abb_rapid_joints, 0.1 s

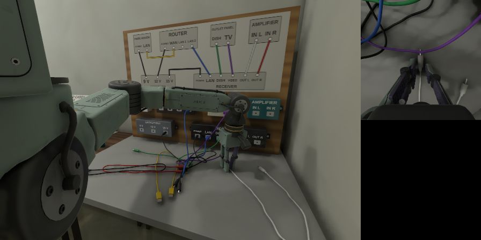R joints -25 99 95 95 -92 -86 -107, 750 -183 800, 9 7 -99, 62 -79 0, 21. Torso joints 609. Base. Camera 154 -213 1130, 90 35 -25, 35 -94 -2
MoveAbsJ [-25.4,98.5,95.4,94.5,-92.0,-85.7,-106.8], vmax, fine, tool0;
g_MoveTo 21.5;
Set_torso [608.5];
Set_base [0.0,0.0,0.0];

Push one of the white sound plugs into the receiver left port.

MoveAbsJ [-25.4,98.5,95.4,94.5,-91.9,-85.6,-106.9], vmax, fine, tool0;
g_MoveTo 8.5;
